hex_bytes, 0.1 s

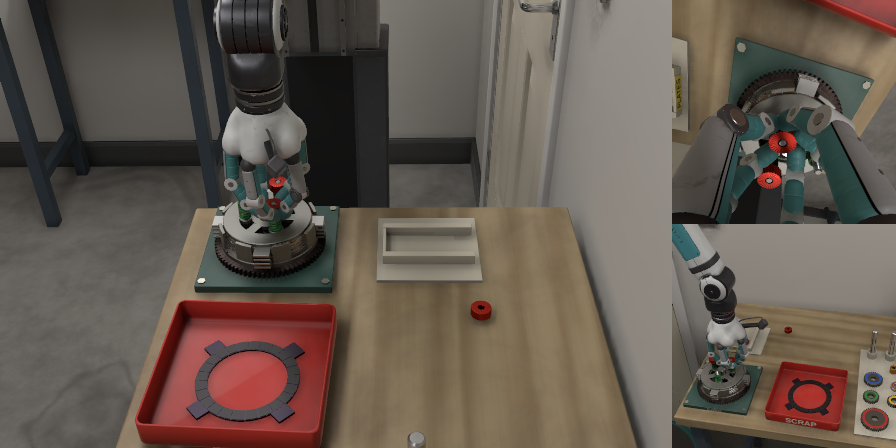R -112 613 877, 1 100 0, -75 1 66, 21, tips 0 -19 146, 12 -14 145, 17 5 144, 1 19 144, -20 5 145. Base. Camera 1562, -3 59 80, 100 5 0

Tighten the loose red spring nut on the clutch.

8027FC7FA7F4801884DEB80080080080E7FF8028008008007EC80E805800800800800800800
